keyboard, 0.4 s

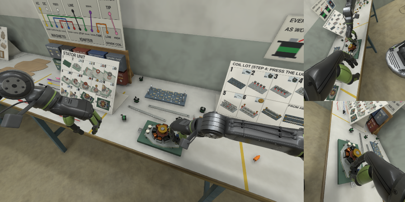R 108 519 333, -1 100 0, -61 -1 79, 13, tips 16 30 123, 23 54 125, 7 64 127, -10 40 61, -21 39 55. L -217 376 277, -1 100 -1, -96 -1 -27, 24, tips 15 -27 124, 24 -66 125, 6 -66 126, -10 -41 66, -21 -39 60. Base. Head 6 41. Camera 1381, 0 66 75, 100 0 0

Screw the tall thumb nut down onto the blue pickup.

R> d1 f1 w1 e43 x13 thumb -1 -2 1 middle 0 3 1 ring 0 0 -2 little -1 1 -2
